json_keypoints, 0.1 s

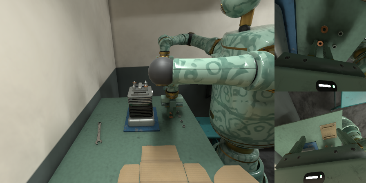R 398 -296 181, 0 0 -100, -99 -16 0, 104. L 353 -36 14, 0 0 -100, -99 -15 0, 20. Base. Camera 380 678 458, 20 -90 -38, -98 -19 -6
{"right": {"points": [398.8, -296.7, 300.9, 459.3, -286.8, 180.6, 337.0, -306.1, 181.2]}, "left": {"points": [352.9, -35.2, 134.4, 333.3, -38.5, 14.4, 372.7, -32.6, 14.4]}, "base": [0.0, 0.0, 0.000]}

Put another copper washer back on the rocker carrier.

{"right": {"points": [398.7, -296.5, 301.1, 459.2, -286.7, 180.8, 337.0, -305.9, 181.4]}, "left": {"points": [353.4, -35.4, 152.0, 343.6, -37.2, 32.0, 363.3, -34.2, 32.0]}}
